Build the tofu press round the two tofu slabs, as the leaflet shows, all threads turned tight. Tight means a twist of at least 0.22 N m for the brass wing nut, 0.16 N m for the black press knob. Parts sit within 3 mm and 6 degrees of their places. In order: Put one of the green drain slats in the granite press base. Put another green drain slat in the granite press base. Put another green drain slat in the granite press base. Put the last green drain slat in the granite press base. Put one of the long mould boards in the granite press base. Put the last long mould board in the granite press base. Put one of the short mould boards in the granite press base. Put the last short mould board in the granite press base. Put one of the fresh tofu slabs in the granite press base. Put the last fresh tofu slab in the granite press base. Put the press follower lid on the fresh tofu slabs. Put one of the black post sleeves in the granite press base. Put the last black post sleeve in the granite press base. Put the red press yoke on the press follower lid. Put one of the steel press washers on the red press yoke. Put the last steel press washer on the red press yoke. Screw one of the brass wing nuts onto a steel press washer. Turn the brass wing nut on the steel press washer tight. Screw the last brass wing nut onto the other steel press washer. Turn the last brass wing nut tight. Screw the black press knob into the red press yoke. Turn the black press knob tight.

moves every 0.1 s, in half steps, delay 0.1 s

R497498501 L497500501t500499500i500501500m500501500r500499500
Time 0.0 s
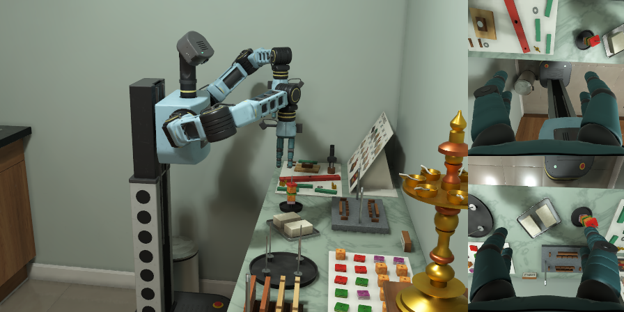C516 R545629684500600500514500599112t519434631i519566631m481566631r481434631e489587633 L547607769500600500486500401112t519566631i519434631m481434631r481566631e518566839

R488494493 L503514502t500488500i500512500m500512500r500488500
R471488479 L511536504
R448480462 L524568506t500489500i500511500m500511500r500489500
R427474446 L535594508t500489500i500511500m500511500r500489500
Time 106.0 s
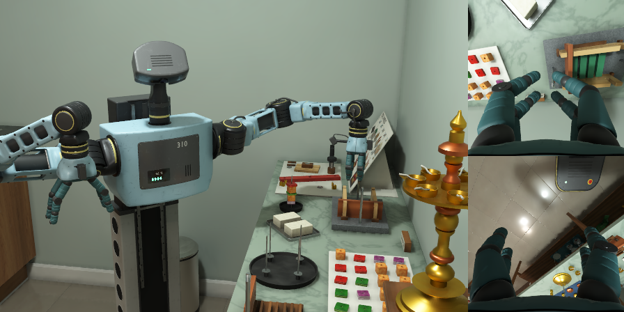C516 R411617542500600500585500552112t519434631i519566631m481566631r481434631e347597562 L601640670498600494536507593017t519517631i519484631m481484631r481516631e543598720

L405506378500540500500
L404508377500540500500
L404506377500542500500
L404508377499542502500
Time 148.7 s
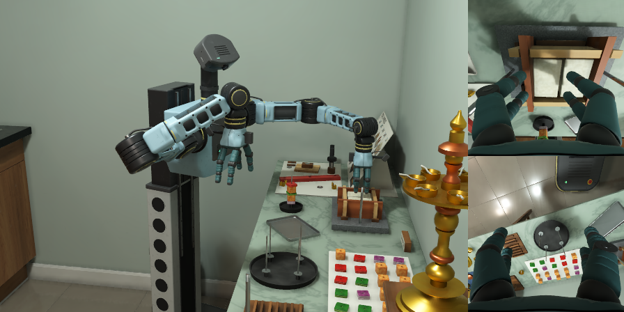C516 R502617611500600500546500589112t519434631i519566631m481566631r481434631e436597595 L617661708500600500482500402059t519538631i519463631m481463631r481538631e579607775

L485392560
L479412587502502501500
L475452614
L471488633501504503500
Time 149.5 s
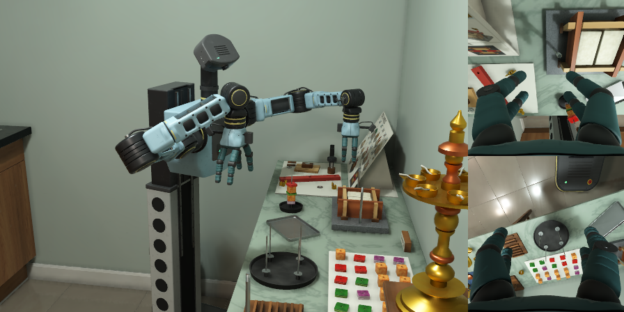C516 R502617611500600500546500589112t519434631i519566631m481566631r481434631e436597595 L610642739500600500479500402059t519538631i519463631m481462631r481538631e569602802

L466540643
L467542642502504501500
L467542642
L468540640502504501500
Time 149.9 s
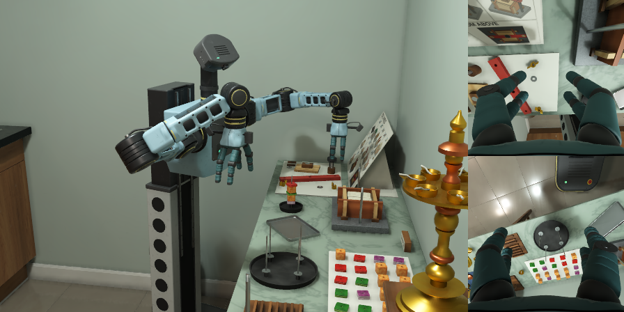C516 R502617611500600500546500589112t519434631i519566631m481566631r481434631e436597595 L605649763500600500477500403059t519538631i519463631m481462631r481538631e553605819

L468540640e401508554
L468540640502504501500e405506543
L468540640e407506535
L468538640500504500500e414502527
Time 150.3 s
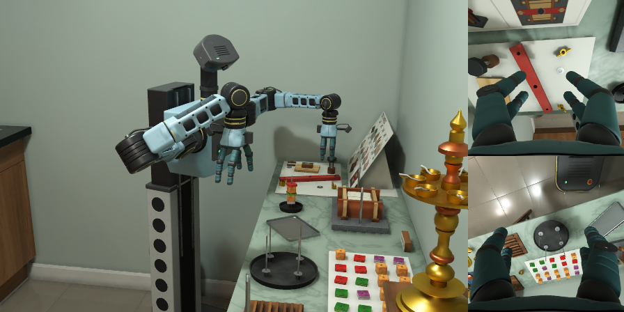C516 R502617611500600500546500589112t519434631i519566631m481566631r481434631e437597595 L599656787500600500475500403059t519538631i519463631m481462631r481538631e535606829

L468538640e420502520
L468538640502504501500e428502515
L468538635e440502510
L470536628e450500507
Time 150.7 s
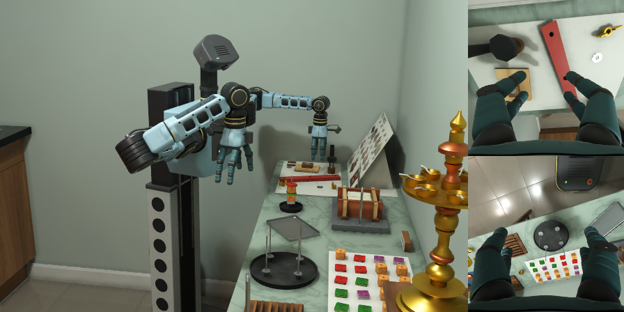C516 R502617611500600500546500589112t519434631i519566631m481566631r481434631e437597595 L594663811500600499473499404059t519538631i519463631m481462631r481538631e520607833

L474530607501502498500e466500504
L481522583501502498500e476500502
L486514549e490500501
Le495502497
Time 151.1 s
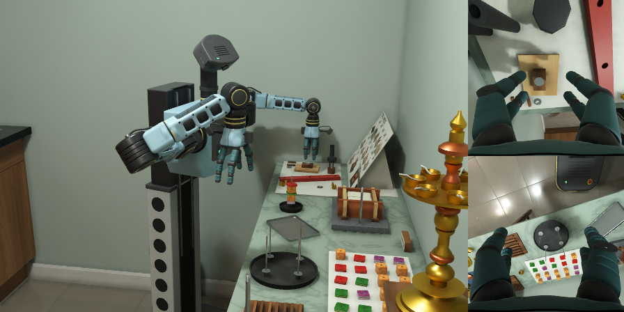C516 R502617611500600500546500589112t519434631i519566631m481566631r481434631e437597595 L589669831500600499472499404059t519538631i519463631m481462631r481538631e513607833

L497500505
hold
hold
hold
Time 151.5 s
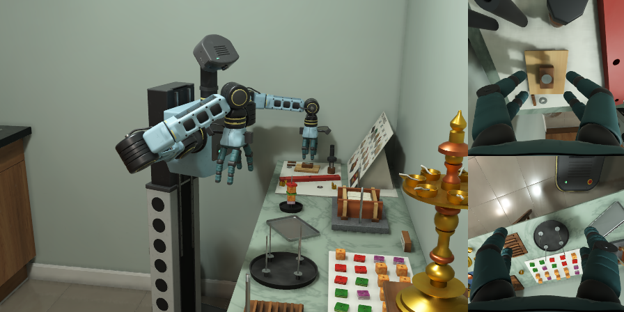C516 R502617611500600500546500589112t519434631i519566631m481566631r481434631e437597595 L589670834500600500472500404059t519538631i519463631m481462631r481538631e513607833

hold
hold
L499498497
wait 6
L495514502500498500500t500495500i500505500m500505500r500495500
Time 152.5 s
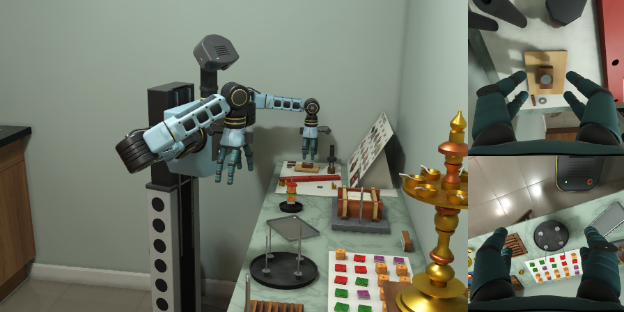C516 R502617611500600500546500589112t519434631i519566631m481566631r481434631e437597595 L589670833500600500472500404059t519538631i519463631m481462631r481538631e513607833

L490528501
L490540501t500495500m500505500r500495500
L491542500500498500500t500495500i500505500m500505500r500495500
L496542500i500505500m500505500r500495500
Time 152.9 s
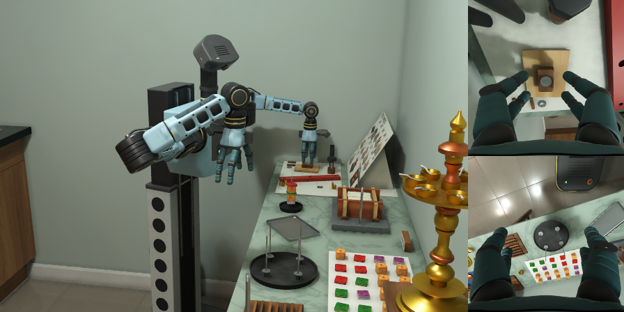C516 R502617611500600500546500589112t519434631i519566631m481566631r481434631e437597595 L588674834500600500473500404049t519532632i519467632m481467631r481533631e512607833

L496536500t500492498i500512497m500512497r500488497
L497524501t500498499i500502499m500502499r500498499
Lr500500501
Lt500502501i500497501m500497501r500503501
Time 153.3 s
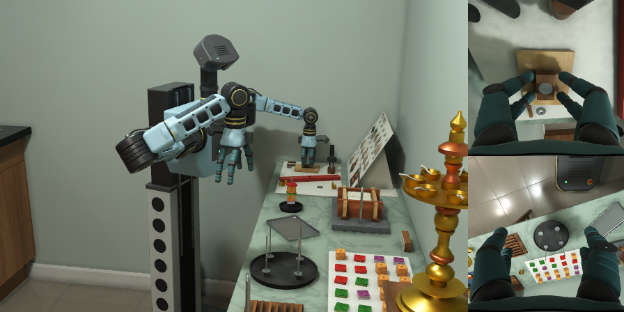C516 R502617611500600500546500589112t519434631i519566631m481566631r481434631e437597595 L587680834499600500473500404036t519527630i519474630m481474630r481526630e513607833

hold
hold
Lt500489500i500511500m500511500r500489500
Lt500493498i500511498m500510498r500489498
Lt500496500i500504500m500503500r500496500
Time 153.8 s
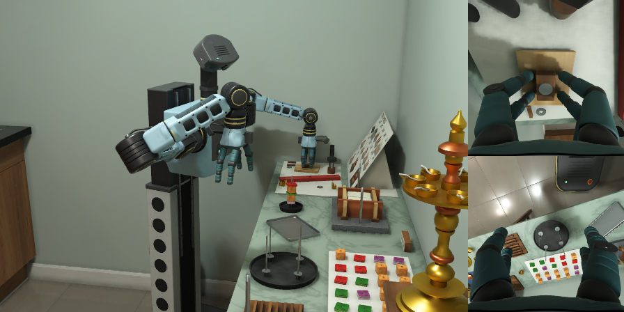C516 R502617611500600500546500589112t519434631i519566631m481566631r481434631e437597595 L587680834500600500473500404030t519523631i519476631m481476631r481524631e513607833

Lt500498499i500503499m500502499r500497499
Lt500486496i500519494m500519494r500480493
Lt500476489i500534483m500534483r500465482
Lt500472486i500541475m500540476r500460475
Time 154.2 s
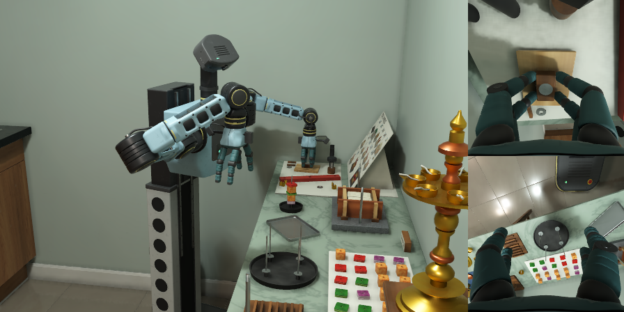C516 R502617611500600500546500589112t519434631i519566631m481566631r481434631e437597595 L587680834500600500473500404024t519520630i519479631m481479630r481520631e513607833

Lr500461476
Lt500474487m500540476
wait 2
L499470497e496504500
L499440493500498500500e488504500
L501404478500492500500
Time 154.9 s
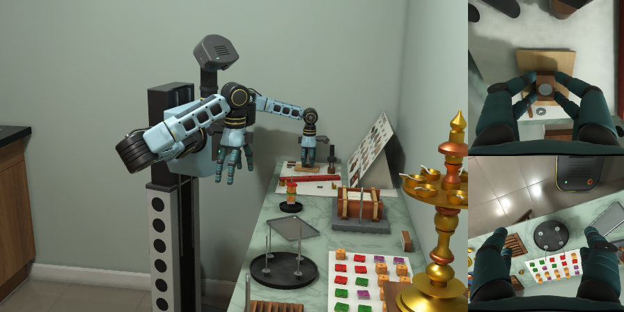C516 R502617611500600500546500589112t519434631i519566631m481566631r481434631e437597595 L587680834500600500473500404023t519519630i519480631m481480630r481519630e513607833

L506386457500484500500
L513386427500474500500
L518400402500466500500
L522424379500458500500e549500498
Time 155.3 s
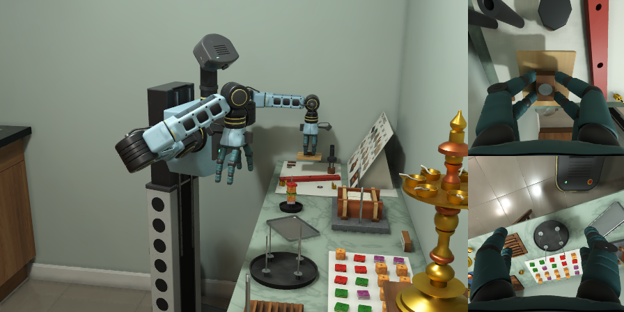C516 R502617611500600500546500589112t519434631i519566631m481566631r481434631e436597595 L589662828500600500481500402023t519519630i519480631m481480630r481519630e512606833

L525446365500452500500e567504491
L527460357500448500500
L526466354499448502500
L525466353497448501500
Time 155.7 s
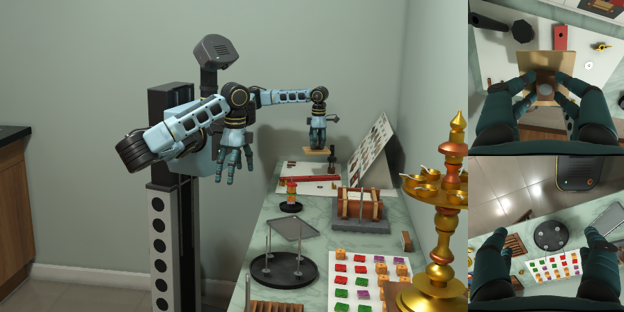C516 R502617611500600500546500589112t519434631i519566631m481566631r481434631e437597595 L593651806500600501508501400023t519519630i519480631m481480630r481519630e522606832

L526468352498448499500
L525468353498448499500
L526468354498448499500
L526466354498448499500
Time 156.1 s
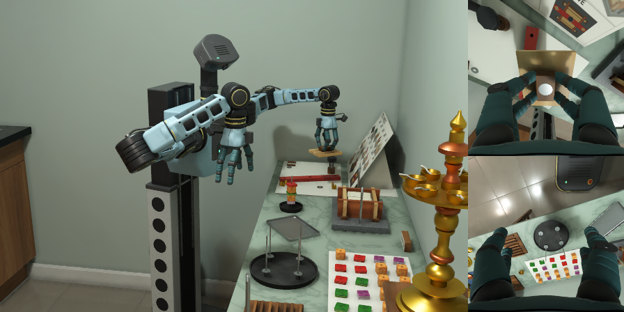C516 R502617611500600500546500589112t519434631i519566631m481566631r481434631e437597595 L599646781500600501538501407023t519519630i519480631m481480630r481519630e540605827

L526466354498448499500
L525466353498448499500
L524468355498448499500e592482400
L525472356498446499500e587482390
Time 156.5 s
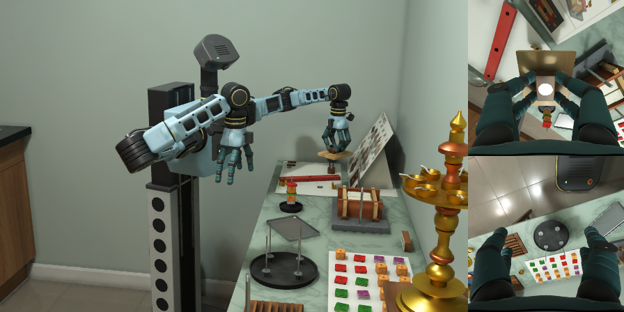C516 R502617611500600500546500589112t519434631i519566631m481566631r481434631e436597595 L604640756500600501564500423023t519519630i519480631m481480630r481519630e559604814

L526478354498446499500e576480384
L527488353498446499500e565482376
L526500354498448499500e554486370
L525520361499450497500
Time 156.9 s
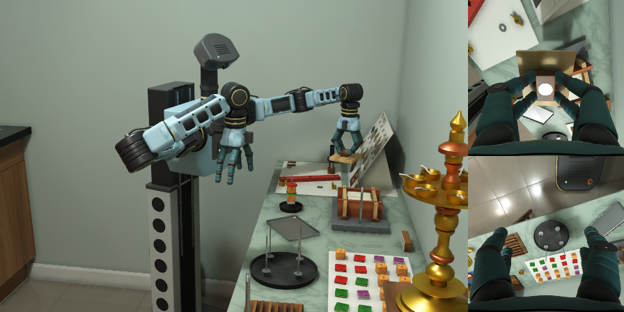C516 R502617611500600500546500589112t519434631i519566631m481566631r481434631e436597595 L609636731499600500585501447023t519519630i519480631m481480630r481519630e573601795

L524546371499452497500
L519580396499460497500t500475488i500541474r500462477
L514600421497470498500
L510600453497482498500
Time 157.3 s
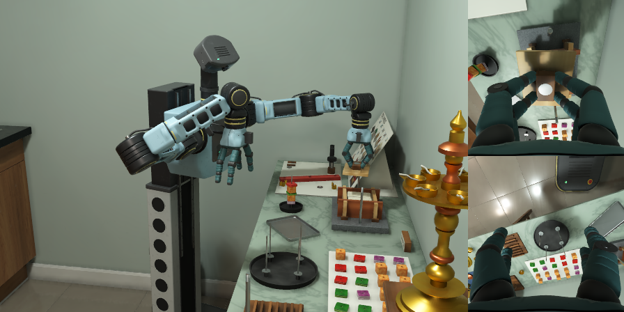C516 R502617610500600500546500589112t519434631i519566631m481566631r481434631e437598595 L613643708499600501596501473023t519519630i519480631m481480630r481519630e579602774

L506584476498490499500
L504554493
L502526501499498497500
hold
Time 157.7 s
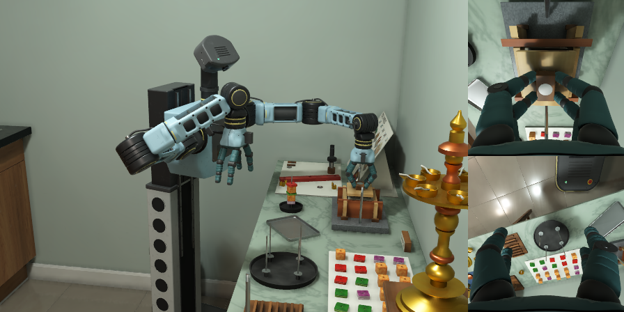C516 R502617611500600500546500589112t519434631i519566631m481566631r481434631e437598595 L615658701499600501598501481023t519519630i519480630m481480630r481519630e580607769

L498500503
hold
hold
hold
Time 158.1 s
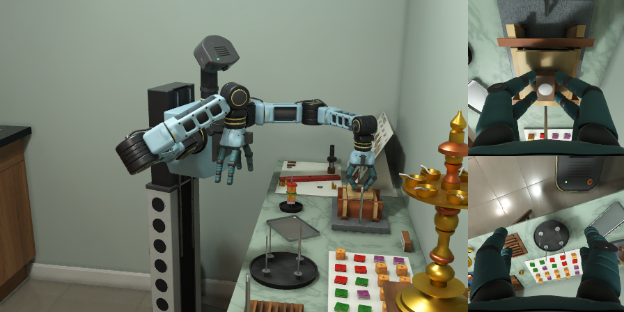C516 R502617611500600500546500589112t519434631i519566631m481566631r481434631e437598595 L615659701501600500598499482023t519519630i519480630m481480630r481519630e580608769

hold
L500498504
hold
hold
L498500503
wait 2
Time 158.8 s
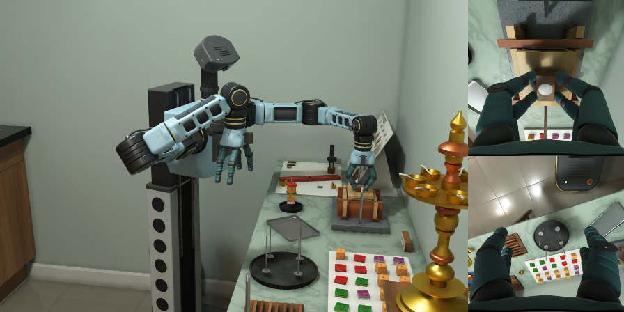C516 R502617611500600500546500589112t519434631i519566631m481566631r481434631e437598595 L615659701501600500598499482023t519519630i519480630m481480630r481519630e580608769

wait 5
L499500502497498501500
L501502503
L501504503
L499506502
